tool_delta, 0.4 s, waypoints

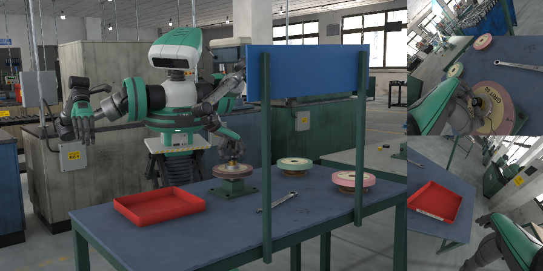R -414 244 1432, 1 100 0, 32 0 -95, 96, tips 15 -12 123, 21 106 124, 4 106 125, -13 107 122, -28 104 102. L 92 352 1474, 0 100 1, -95 0 -31, 10, tips 19 -29 106, 18 -65 109, 6 -45 63, -10 -43 56, -22 -42 50. Base. Camera 475, -1 17 99, 100 4 0

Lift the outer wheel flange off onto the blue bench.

R500500500 L503498499499500606505t499504500i499495499m500502508r500503505l500502505 B500500500
